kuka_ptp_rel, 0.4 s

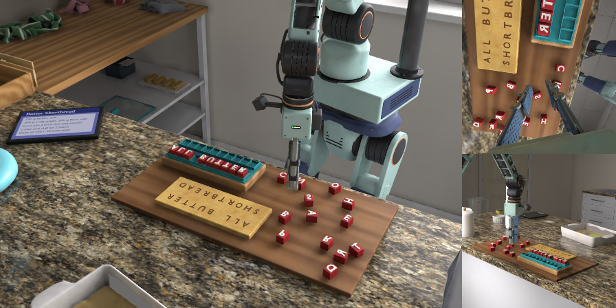R joints -6 27 19 111 -13 44 85, 451 160 79, 0 -1 -100, -80 -60 0, 34. Torso joints 417. Base. Camera 1244 753 785, -59 -59 -55, -70 72 -2

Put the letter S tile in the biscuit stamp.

PTP_REL {A1 -3.32, A2 2.38, A3 1.18, A4 -0.39, A5 -1.74, A6 -1.62, A7 -1.14}
